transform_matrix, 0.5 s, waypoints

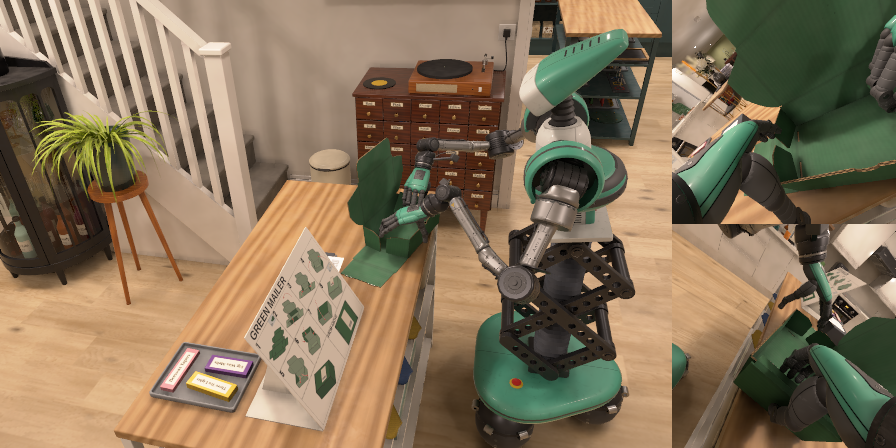R 461 -45 850, 1 12 -99, 16 98 12, 48, tips 15 17 124, 21 81 126, 4 79 125, -13 78 122, -28 79 109. L 484 162 874, 15 -1 -99, -99 2 -15, 96, tips 15 20 118, 21 -113 120, 4 -114 121, -12 -114 118, -28 -111 97. Base. Camera 248 1603 1884, 25 -80 -55, -96 -26 -6
right matrix: -0.987 0.159 0.012 0.461 0.159 0.980 0.116 -0.045 0.007 0.117 -0.993 0.850; gripper: 0.048; thumb: 0.015 0.017 0.124; index: 0.021 0.081 0.126; middle: 0.004 0.079 0.125; ring: -0.013 0.078 0.122; little: -0.028 0.079 0.109
left matrix: -0.017 -0.989 0.149 0.484 -1.000 0.016 -0.005 0.162 0.003 -0.149 -0.989 0.874; gripper: 0.096; thumb: 0.015 0.020 0.118; index: 0.021 -0.113 0.120; middle: 0.004 -0.114 0.121; ring: -0.012 -0.114 0.118; little: -0.028 -0.111 0.097
base: 0.000 0.000 0.000

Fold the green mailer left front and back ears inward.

right matrix: -0.981 0.194 -0.021 0.461 0.195 0.978 -0.071 -0.045 0.007 -0.073 -0.997 0.840; gripper: 0.028; thumb: 0.016 0.026 0.123; index: 0.020 0.076 0.125; middle: 0.004 0.077 0.125; ring: -0.013 0.075 0.122; little: -0.028 0.077 0.109
left matrix: -0.142 -0.980 0.141 0.486 -0.990 0.141 -0.020 0.175 0.000 -0.142 -0.990 0.922; thumb: 0.015 0.014 0.122; index: 0.021 -0.106 0.124; middle: 0.004 -0.107 0.125; ring: -0.012 -0.107 0.121; little: -0.028 -0.103 0.102
